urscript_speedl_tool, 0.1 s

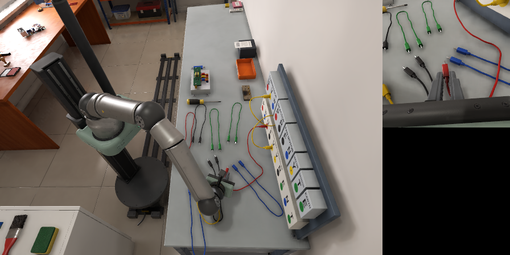R 63 863 401, 34 57 74, 91 0 -42, 11. Base. Camera 1710, -8 79 61, 99 10 0

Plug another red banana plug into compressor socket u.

speedl(in_tool([0.225, -0.088, -0.008, -0.37, -0.02, 0.46]), a=5)
rq_move(255)
set_base([0.000, 0.000, 0.00])
